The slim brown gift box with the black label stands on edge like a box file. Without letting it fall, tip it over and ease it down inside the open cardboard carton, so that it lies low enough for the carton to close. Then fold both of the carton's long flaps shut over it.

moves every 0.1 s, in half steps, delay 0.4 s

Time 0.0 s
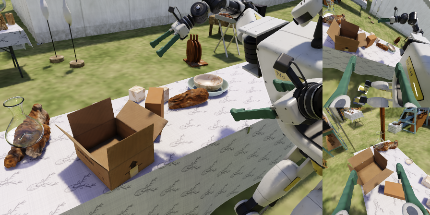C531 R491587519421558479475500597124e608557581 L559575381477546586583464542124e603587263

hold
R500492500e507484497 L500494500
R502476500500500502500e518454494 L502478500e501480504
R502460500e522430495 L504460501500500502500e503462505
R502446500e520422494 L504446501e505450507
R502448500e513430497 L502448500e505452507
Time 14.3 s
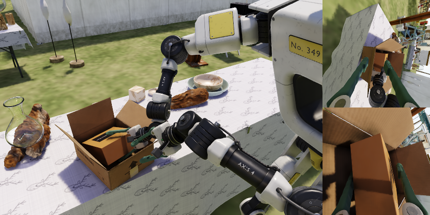C531 R441690469417553516458420543124e514584507 L478647413432566532452427549050e579615329

R499516504495500495500e507512514
R502514502e506506511
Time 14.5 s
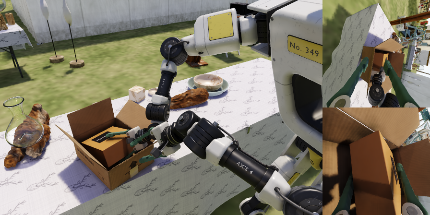C531 R441694470418555515456423545124e514585506 L478647413432566532452427549050e579615329

R502514500495500493500
R504514499493500492500
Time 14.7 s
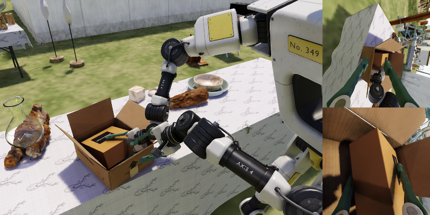C531 R440696470419557514455424547124e515587507 L478647413432566532452427549050e579615329

R504512499492498492500
R506512499492498490500
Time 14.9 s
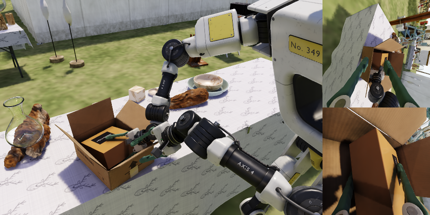C531 R441696470419557514455424547124e516588508 L478646413432566532453427549050e579614329

R507514495490500488500
R512516492485500482500
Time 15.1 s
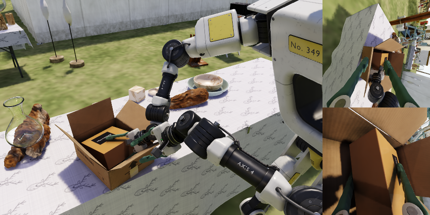C531 R441696470419557514455424547124e516588508 L478647413432566532452427549050e579614329

R515516489478498479500
hold
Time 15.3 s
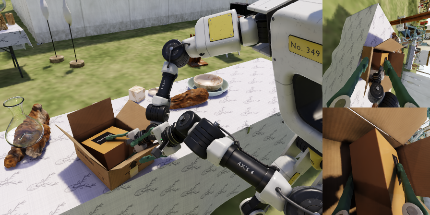C531 R441696470419557514454425547124e516588508 L478647413432566532452427549050e579614329

hold
hold
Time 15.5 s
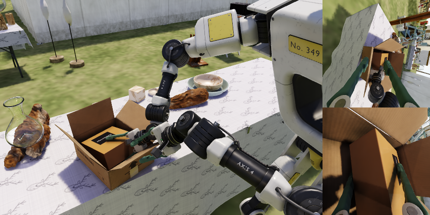C531 R441696470420559514454426548124e516587509 L478647413432566532452427549050e579614329

hold
hold
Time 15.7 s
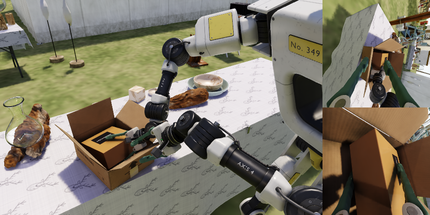C531 R441696470421560512452427549124e516586510 L478647413432566532452427549050e579614329

hold
L498498502
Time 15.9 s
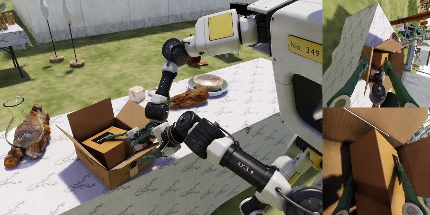C531 R441696470420559513453426548124e516587509 L478647413432566532452427549050e579615329

hold
hold
hold
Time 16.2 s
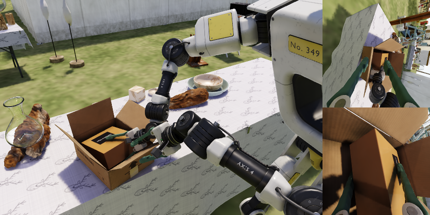C531 R441696470420559513453426548124e516587509 L478647413432566532452427549050e579615329

R507506495493500492500
R499490504502500500500
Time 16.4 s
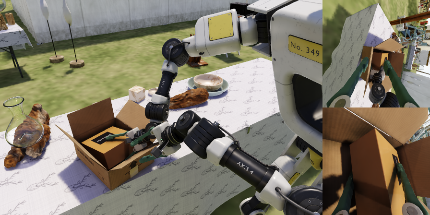C531 R441696470420559513453426548124e516587509 L478647413432566532452427549050e579614329

R490470508502500502500 L498500500
R487456513
R489454512498500500500
